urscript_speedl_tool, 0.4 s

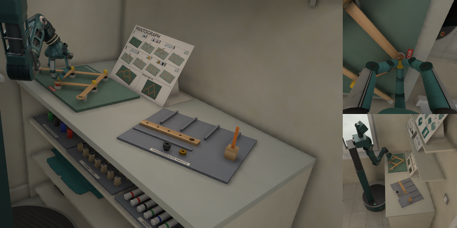R -443 546 1403, 0 100 1, -92 0 -40, 10, tips 0 -12 151, 12 7 151, -12 7 151. Base. Camera 1393, 5 43 90, 99 -12 0

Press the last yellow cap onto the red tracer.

speedl(in_tool([0.002, 0.002, 0.007, 0.00, 0.00, 0.00]), a=5)
rq_move(204)
set_thumb([0.000, 0.000, 0.000])
set_index([0.000, 0.000, 0.000])
set_middle([0.000, 0.000, 0.000])
set_base([0.000, 0.000, 0.000])
